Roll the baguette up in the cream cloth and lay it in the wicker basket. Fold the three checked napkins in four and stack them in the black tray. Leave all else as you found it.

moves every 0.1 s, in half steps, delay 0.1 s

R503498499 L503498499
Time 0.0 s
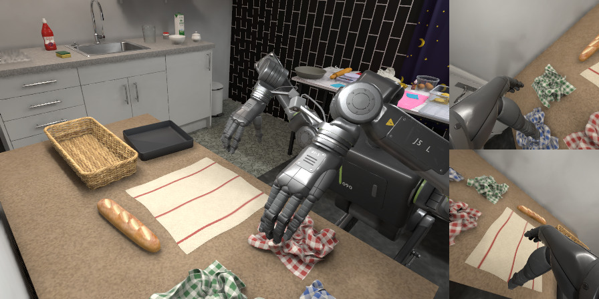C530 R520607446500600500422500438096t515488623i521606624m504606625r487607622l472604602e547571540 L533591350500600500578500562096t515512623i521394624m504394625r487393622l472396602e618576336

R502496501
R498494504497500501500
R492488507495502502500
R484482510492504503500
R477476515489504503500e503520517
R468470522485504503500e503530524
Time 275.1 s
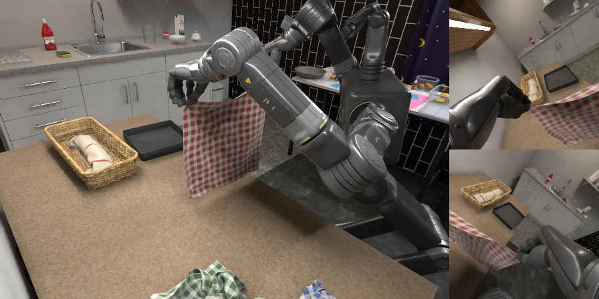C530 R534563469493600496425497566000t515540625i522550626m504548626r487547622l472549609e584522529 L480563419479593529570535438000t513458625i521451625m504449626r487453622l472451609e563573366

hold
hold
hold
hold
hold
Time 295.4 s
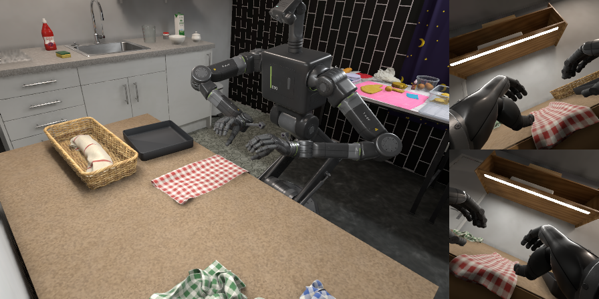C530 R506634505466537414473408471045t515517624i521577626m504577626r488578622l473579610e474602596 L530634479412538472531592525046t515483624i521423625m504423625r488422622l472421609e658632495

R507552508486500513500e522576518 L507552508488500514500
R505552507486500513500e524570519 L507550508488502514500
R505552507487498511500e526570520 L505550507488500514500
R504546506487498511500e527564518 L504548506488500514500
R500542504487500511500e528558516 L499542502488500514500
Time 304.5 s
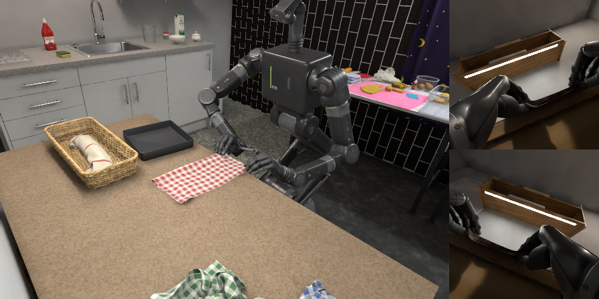C530 R503649503462512408491401491000t514537625i521551626m504549626r488547621l473549609e483630604 L527649477406513468511599508000t515459625i522446626m504449627r488453622l472451609e640660532

Le461516554
Le458514551
R498490499504500497500 L498490499502500496500e476508530
R496478495508500493500 L496478495506500492500
R490460493512500490500 L493460492511500488500
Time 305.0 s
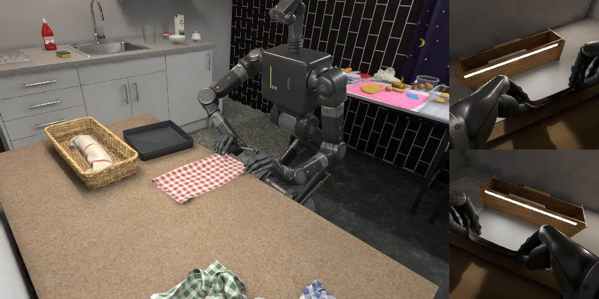C530 R503648502462514409490401489000t514537625i521551626m504549626r488547621l473549609e483630604 L527648477406514468512599509000t515459625i522446626m504449627r488453622l472451609e632664543

R489450490516500486500 L489450490513498484500
R484438487518500482500 L486440488516498481500
R481434484519500481500e470450507 L482434486517498480500
R477432484520500483500e470444502 L479432485517500480500
R476434481519500485500e472442501 L475432483515500480500
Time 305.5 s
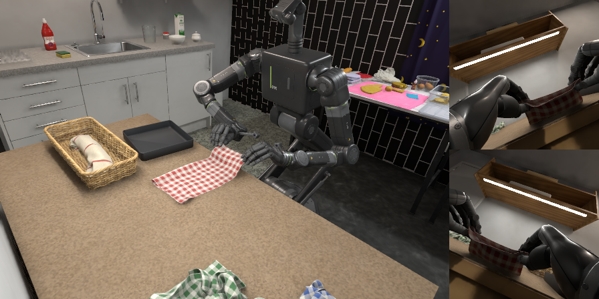C530 R500636499465532412476406475000t514537625i521551626m504549626r488547621l473549609e477622607 L523636474410532471526594522000t515459625i522446626m504449627r488453622l472451609e640660530

R472434481517500484500e475444501 L470434480515500480500
R468432479515500483500e478440500 L468434479514500482500
R464434477517500484500e479438498 L466436478514500482500
R463432476517500484500e481434497 L464434477514500482500
R462434478517500484500e484434496 L464434477515500480500
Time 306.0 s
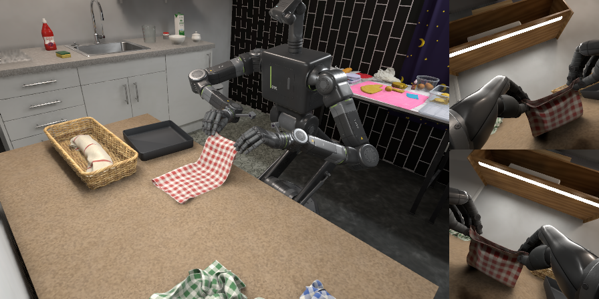C530 R492621493470549418464415461000t514537625i521551626m504549626r488547621l473549609e471607607 L516621469416549476540585533000t514459625i522446626m504449627r488453622l472451609e641645497

R462432478517500484500e488430496 L464432477515500480500
R464434479517500484500e491428495 L464434477515500480500
R465432480517500484500e494426495 L464432477514500482500
R467432481516500486500e496428494 L466432478514500482500
R467428481514500487500e501428494 L466428478513500484500
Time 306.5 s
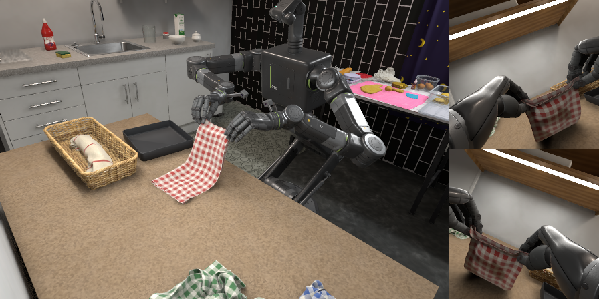C530 R484606488478565427454427450000t514537625i521551626m504549626r488547621l473549609e468590606 L507607463425564483553573543000t514459625i522446626m504449627r488453622l472451609e630624474

R464428482514502487500e505426496 L465426480512500486500
R462424483513502489500e508428493 L463424481511502488500
R462422483513502489500e511430492 L463424481509502487500
R462422483511502488500e514432489 L461422480508502488500
R464422484511502488500 L462422483508500488500
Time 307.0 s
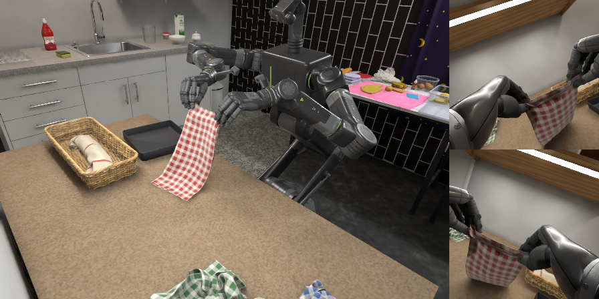C530 R475589482485574435446439442000t514537625i521551626m504549626r488547621l473549609e469573604 L498590457434574490562561549000t514459625i522446626m504449627r488453622l472451609e615611466

R463426488513500489500 L463424485510500489500
R468430493512500490500 L466428492511500488500
R471434496510500489500 L470432493511502488500
R476440503510502489500 L476440499508502488500
R480446508510502489500e518466491 L479446505508500488500
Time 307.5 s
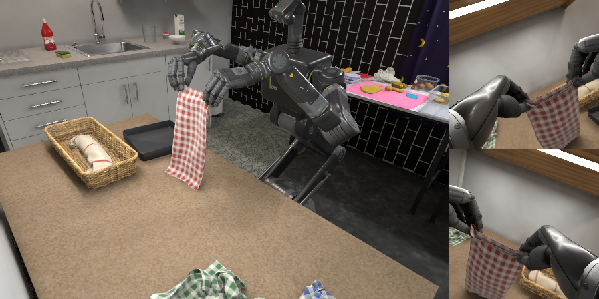C530 R467573479493581442440450437000t514537625i521551626m504549626r488547621l473549609e474559601 L490573454442581498568550554000t515459625i522446626m504449627r488453622l472451609e597598464

R483454520508504493500e511472505 L482452518506500492500
R478456534e501480516 L478454529503502495500
R471460548504504497500e493486530 L472460542502504496500
R464458558e491484540 L465458552
R462464566502504496500 L460464560501502498500
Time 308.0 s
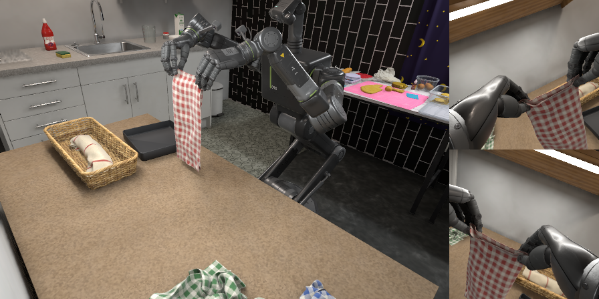C530 R461562486495585447436457436000t514537625i521551626m504549626r488547621l473549609e475552604 L484563460447585503572543554000t515459625i522446626m504449627r488453622l472451609e585588466

R459468571 L455466565501502498500
R458474573503504499500 L455472567502504496500
R457480575503504499500 L455478569
R462486570504504497500 L459484567501504498500
R468492567e490506555 L464490562501504498500
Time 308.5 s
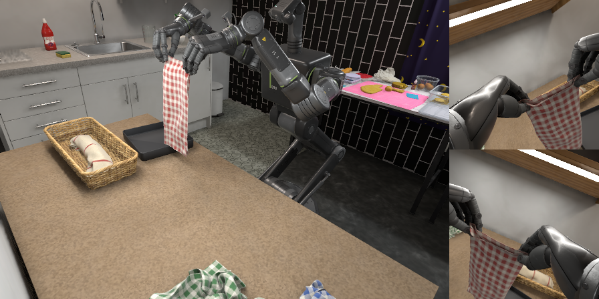C530 R451556503495586448434459438000t514537625i521551626m504549626r488547621l473549609e472551617 L473556476449586505574541553000t515459625i522446626m504449627r488453622l472451609e572581472

R472496564503502499500e492504554 L467496560501504498500
R473498565501504498500e493504553 L471498561
R477498567501504498500 L473498565503504499500
R480498570501504498500 L475498566
R481498571 L477498567501504498500
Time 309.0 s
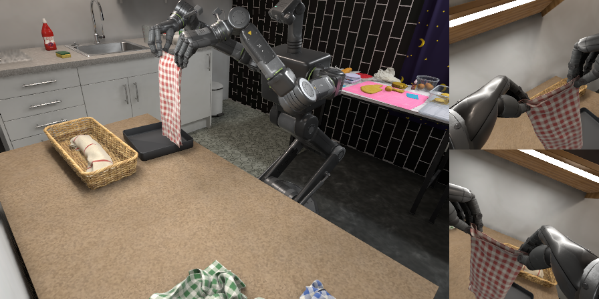C530 R444556519495586450431460439000t514537625i521551626m504549626r488547621l473549609e470553631 L465556491451587508576539551000t515459625i522446626m504449627r488453622l472451609e563578478

R481498571503502499500 L479498568500504500500e474488525
R483500572503504499500 L482500570500504500500e477482522
R488500572503504499500 L484500570501504498500e479482523
R490502567 L487502565501504498500e476488526
R492500559501502498500 L489502557e479492523
